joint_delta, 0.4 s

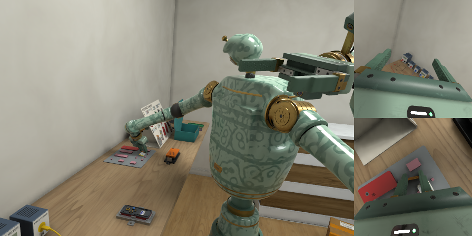R joints 28 60 -37 64 86 -115 -2, 311 -629 22, -43 -31 -85, -59 81 0, 29. L joints 9 65 57 127 -132 86 -1, 394 482 594, 100 -3 -7, -2 -99 16, 110. Torso joints 393. Base. Camera 666 784 608, -37 -90 -24, -93 36 6

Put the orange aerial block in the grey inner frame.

R483554507606555454534497 L500500500500500500499500 B500500500
